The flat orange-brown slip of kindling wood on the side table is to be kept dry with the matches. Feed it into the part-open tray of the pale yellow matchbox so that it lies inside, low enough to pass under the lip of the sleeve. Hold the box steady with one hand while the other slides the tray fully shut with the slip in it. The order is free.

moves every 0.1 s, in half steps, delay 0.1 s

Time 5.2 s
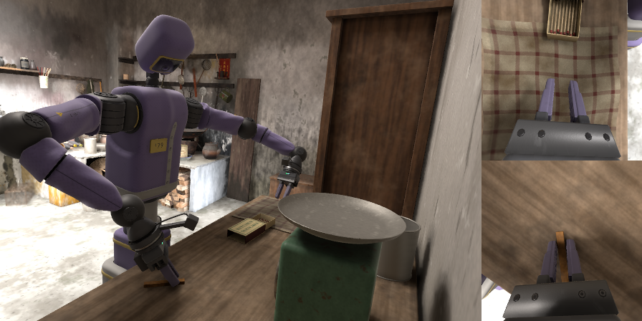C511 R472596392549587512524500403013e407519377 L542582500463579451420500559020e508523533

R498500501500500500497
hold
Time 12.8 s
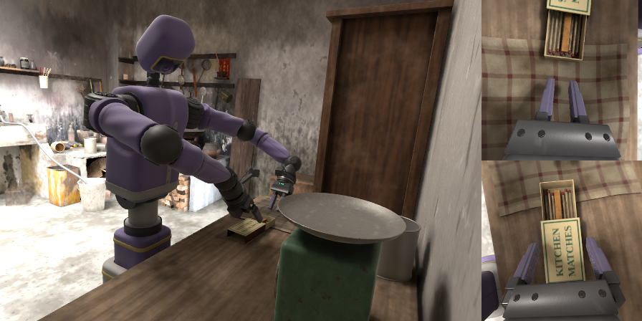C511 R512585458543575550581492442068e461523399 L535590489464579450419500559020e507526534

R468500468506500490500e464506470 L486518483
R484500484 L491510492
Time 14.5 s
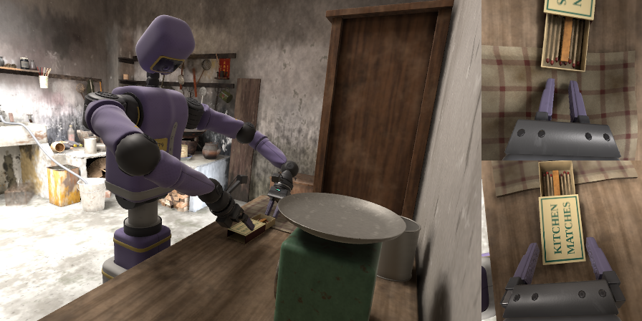C511 R508589452548570553581489442068e451527391 L533594486464579450419500559020e507528533

R499508498500500500500
R497510499503500505500
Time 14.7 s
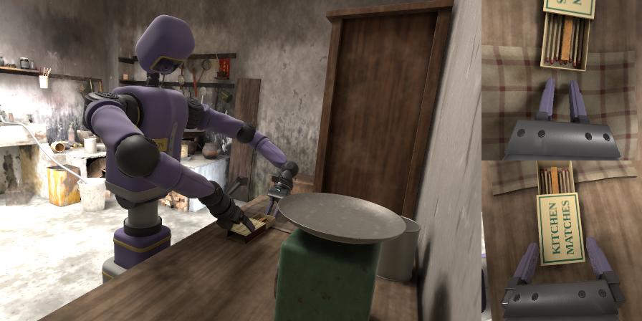C511 R508590451548570553580488442068e451528391 L533594486464579450419500559020e507528533

R497510502508500509500
R494512506510498513500
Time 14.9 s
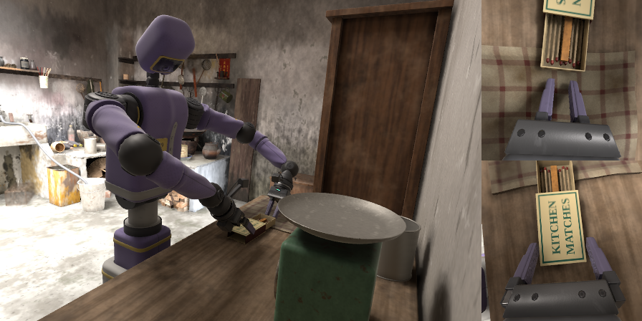C511 R508591451546570554581492442068e452527392 L533594486464579450419500559020e507528533

R494510501507500512500
R497504495503502505500
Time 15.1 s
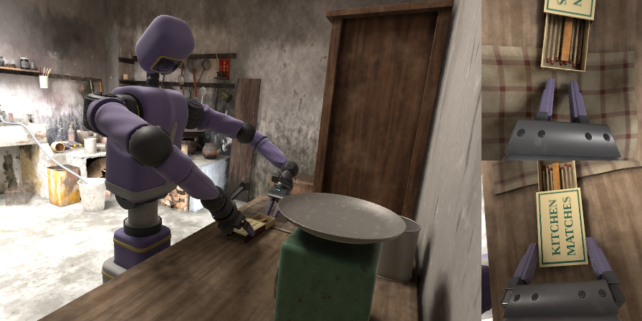C511 R508593452542570557582498442068e457523395 L533594486464579450419500559020e507528533

R496500497
hold
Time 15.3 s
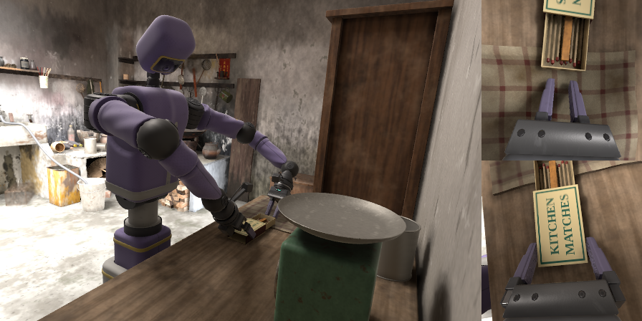C511 R509593451542570557581500441068e459520397 L533594486464579450419500559020e507528533

hold
R493498504
hold
R492498502500500500496
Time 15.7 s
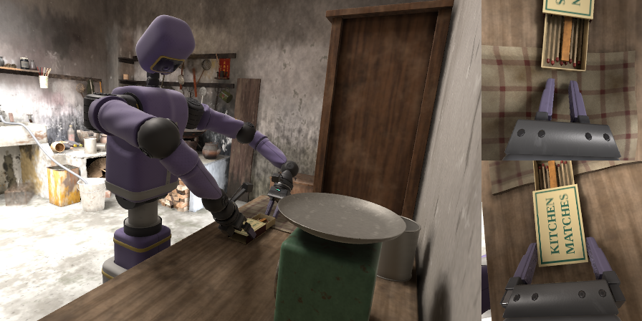C511 R509593451542570557581499442068e460519397 L533594486464579450419500559020e507528533

hold
hold
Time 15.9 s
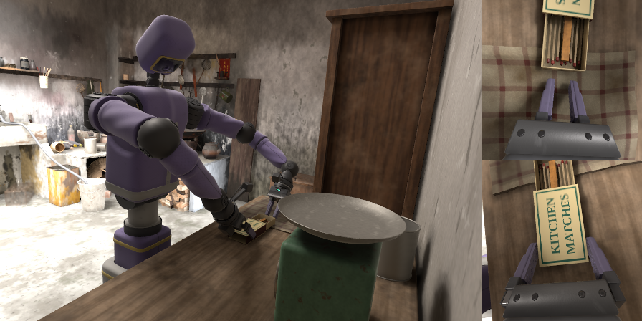C511 R509593451542570557581500442068e460519397 L533594486464579450419500559020e507528533

R495500503500500500496
hold
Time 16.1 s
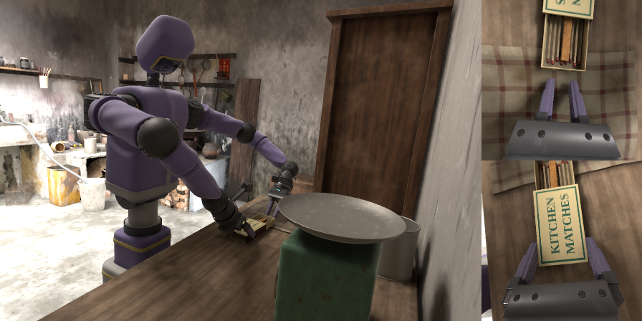C511 R509593451542570557581500442066e460519397 L533594486464579450419500559020e507528533

hold
L495498496
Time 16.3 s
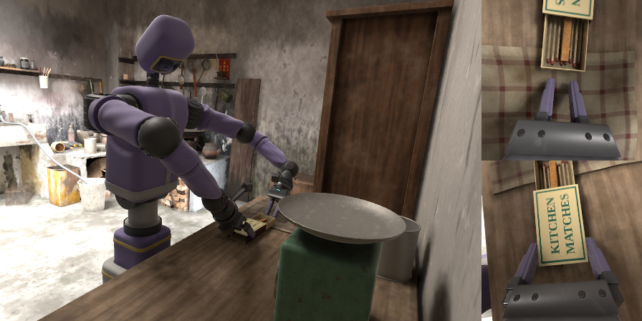C511 R509593451542571557581500442066e460519397 L533594486464579450419500559020e507528533

L490498487
L485498481
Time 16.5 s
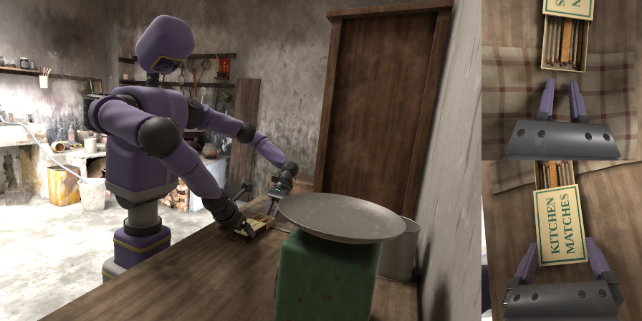C511 R509593451542571557581500442066e460519397 L533594485464579450419500559020e507528533

L483498478
L481496474
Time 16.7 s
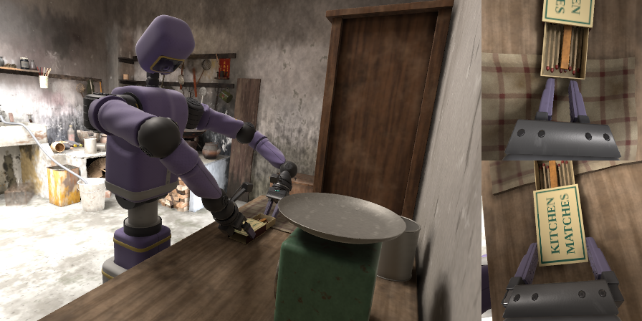C511 R509593451542571557581499442066e460519397 L531594483464579450419500559020e507528533

L476498470
L472498467e506496490
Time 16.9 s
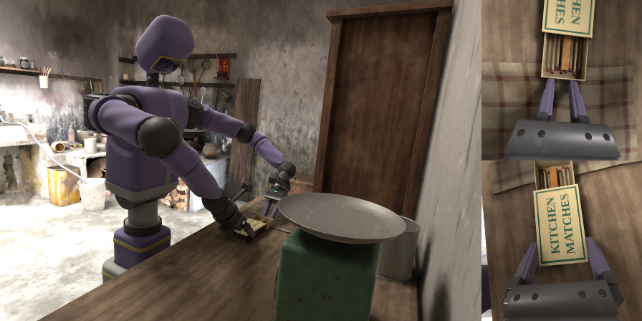C511 R509593451542571557581500442066e460519397 L529594480464579450419500559020e507528533

L472498467
L474498466
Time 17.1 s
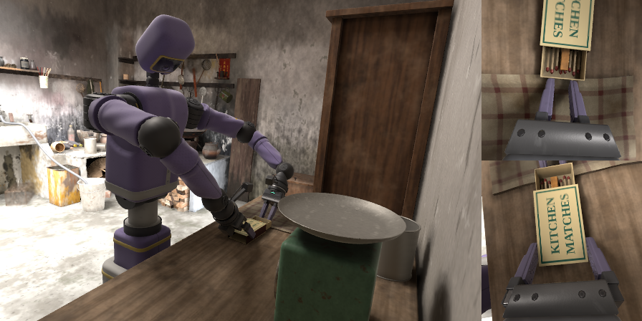C511 R509593451542571557581499442066e460519397 L526594477464579450419500559020e507527532

L475500468
L478498473
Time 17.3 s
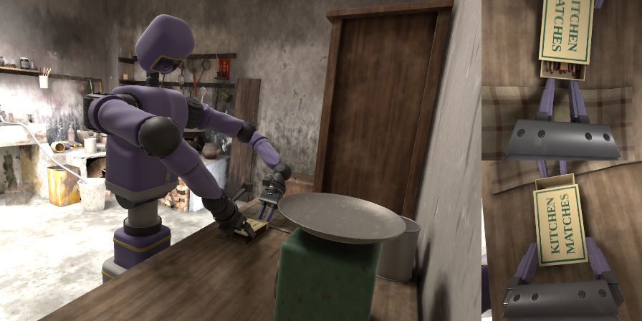C511 R509593451542571557581499442066e460519397 L524594473464579450419500559020e508527532

L483498482
L487498489
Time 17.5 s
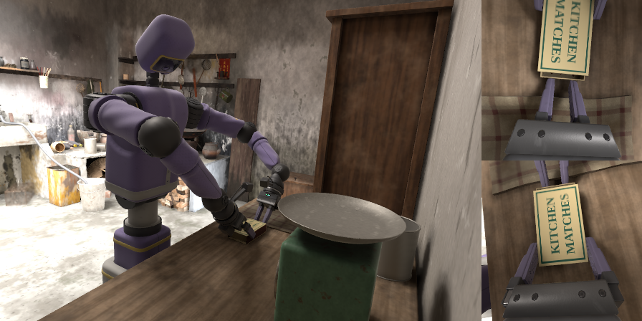C511 R509593451542571557581499442066e460519397 L522594470464579450419500559020e508527531

L490498490
L492498491
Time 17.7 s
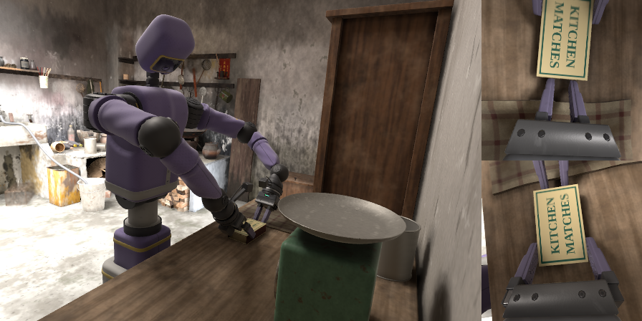C511 R509593451542571557581499442066e460519397 L521594469464579450419500559020e508527531

hold
hold
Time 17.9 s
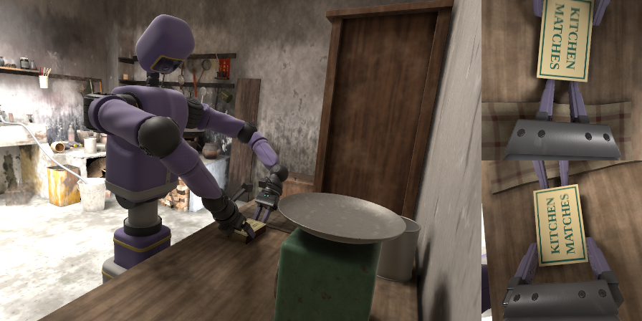C511 R509593450542571557581499441066e460519397 L521594469464579450419500559020e508527530

L494498497
hold
R494498506502500499510 L496498500
L499498503
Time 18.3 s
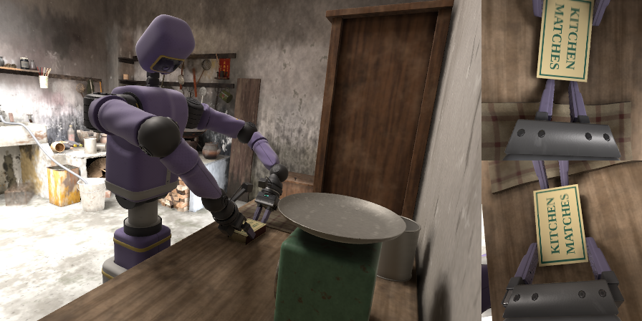C511 R509593450542571557581499442066e460518397 L521594469464579450419500559020e508527530

L500498504
hold
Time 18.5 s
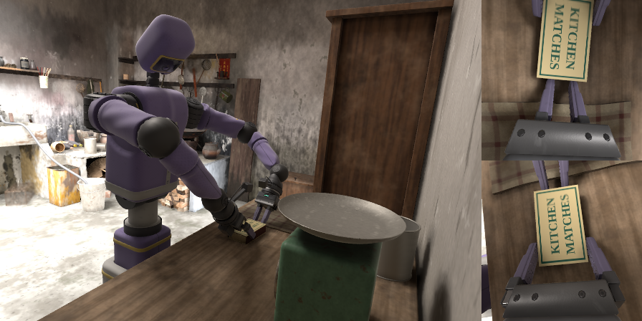C511 R509593451542571557581500441068e460519397 L521594469464579450419500559020e508527531

hold
hold
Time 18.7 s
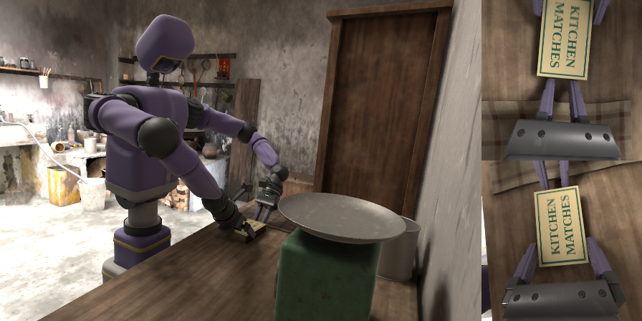C511 R509593451542570557581500442068e460519397 L521594469464579450419500559020e508527531

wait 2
R493498504
hold
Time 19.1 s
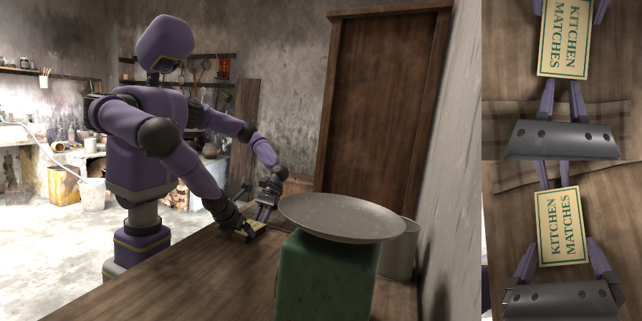C511 R509593451542570557581500442068e460519397 L521594469464579450419500559020e508527531

hold
hold
R491486500 L506494510500500500540
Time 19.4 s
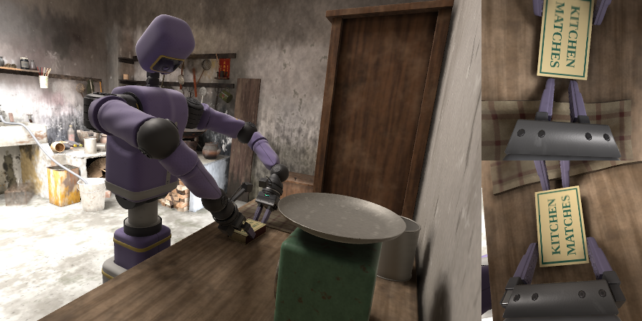C511 R508593451542570558581500442068e460519397 L521594469464579450419500559020e508527531

R486472496 L514486524500500500540
R482460492 L519468533500500500540
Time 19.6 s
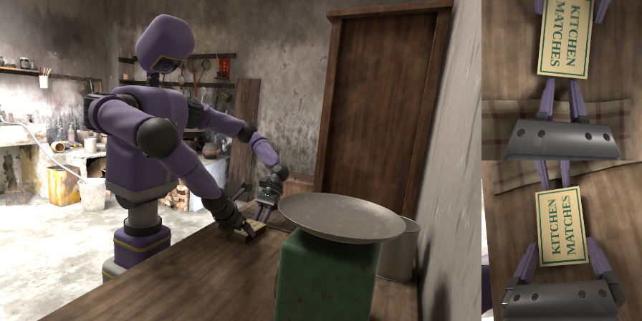C511 R508592451542570557581500442068e459519396 L522594470464579450419500559020e508527531

R479452487 L522450536500500500540
R476448482 L519438530500500500530
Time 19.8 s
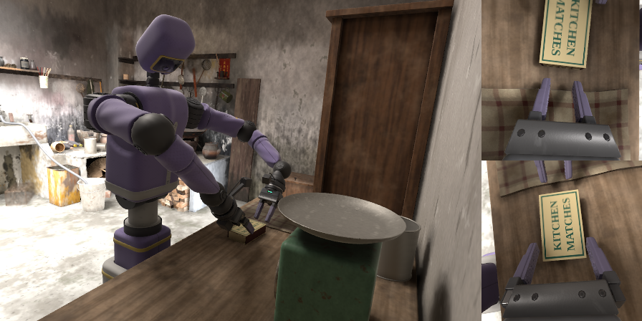C511 R507588449542570557581499441068e457516394 L525591474463579450419500559038e507526533

R477448479 L516438523
R479458484 L510452517
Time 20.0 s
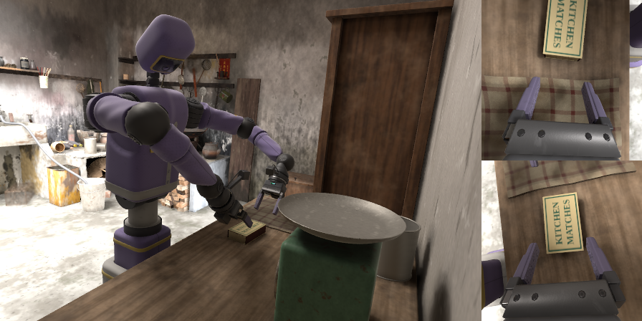C511 R505582447542570557581499442068e455510392 L527584478464579450419500559067e507523536

R485472490 L504466511
R491486496 L501482506
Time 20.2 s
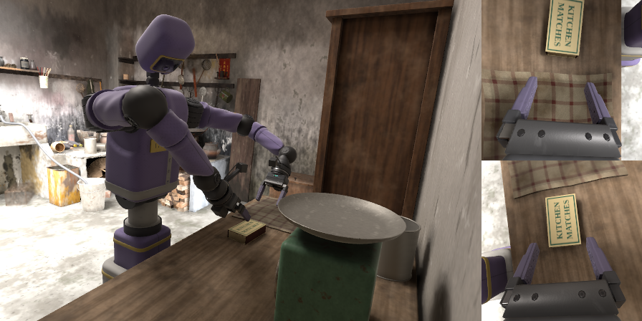C511 R503577445542570557581500441068e454503392 L529579480464579450419500559068e506520538

hold
hold
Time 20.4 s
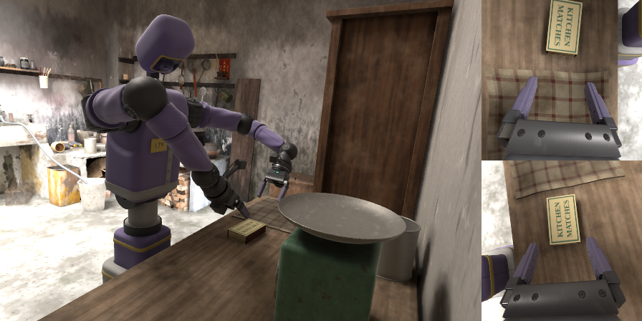C511 R503575444542570557581500441068e454500392 L529577480463579450419500559068e506520538

hold
hold
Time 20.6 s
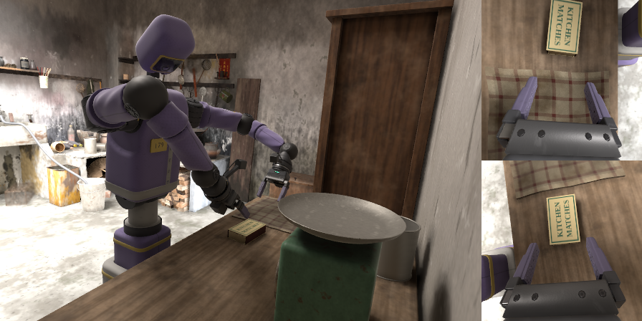C511 R503575444542570557581500442068e455500393 L529577480463579450419500559068e506520538

hold
R495500503
R496500505
hold
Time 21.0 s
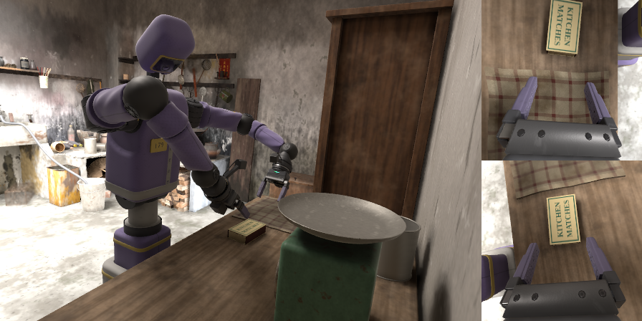C511 R503575444542570557581500442068e455500393 L529577480463579450419500559068e506520538

hold
hold
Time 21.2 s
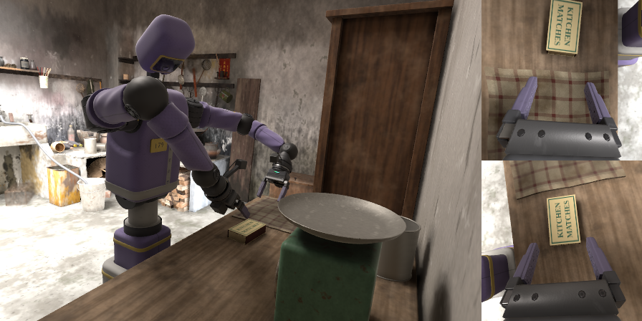C511 R503575444542570558581500442068e455500393 L529577481463579450419500559068e506520538

hold
hold
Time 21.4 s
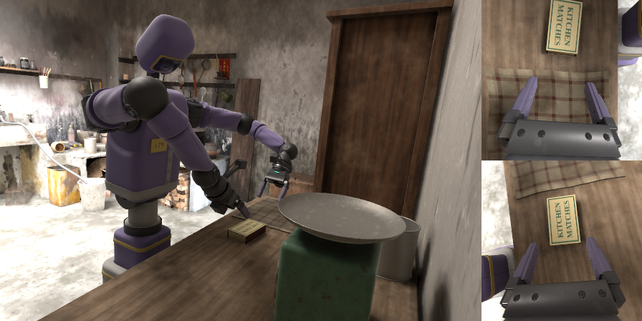C511 R503575444542570558581500442068e455500393 L529577480463579450419500559068e506520538

hold
hold
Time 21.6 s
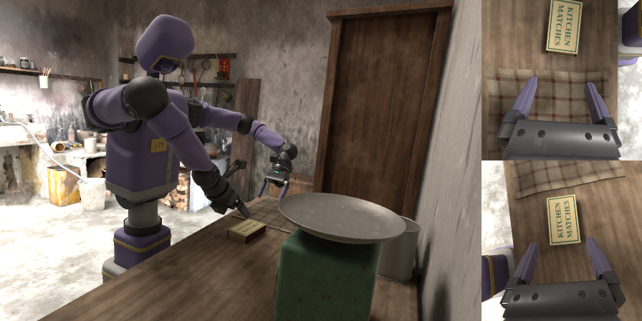C511 R503575444542570558581500442068e455500393 L529577480463579450419500559068e506520538

hold
hold
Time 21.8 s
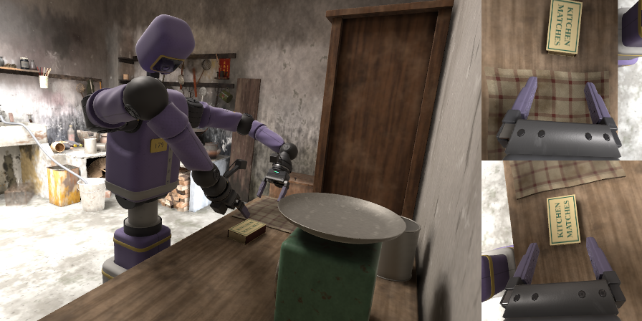C511 R503575444542570558581500442068e455500393 L529577480463579450419500559068e506520538

done
